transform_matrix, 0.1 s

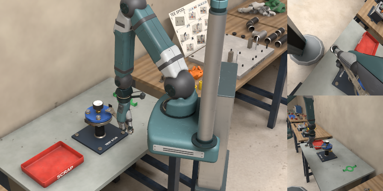R 286 -168 161, -33 -51 -80, 43 67 -60, 0, tips 67 95 80, 23 63 92, 5 57 93. Base. Camera -112 1333 1333, 19 -81 -55, -97 -23 0
matrix: -0.841 0.432 -0.326 0.286 0.541 0.672 -0.506 -0.168 0.000 -0.602 -0.799 0.161; gripper: 0.000; thumb: 0.067 0.095 0.080; index: 0.023 0.063 0.092; middle: 0.005 0.057 0.093
base: 0.000 0.000 0.000

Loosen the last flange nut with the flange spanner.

matrix: -0.840 0.433 -0.327 0.276 0.543 0.671 -0.505 -0.163 0.000 -0.602 -0.799 0.162; thumb: 0.064 0.096 0.080; index: 0.022 0.061 0.091; middle: 0.005 0.058 0.093
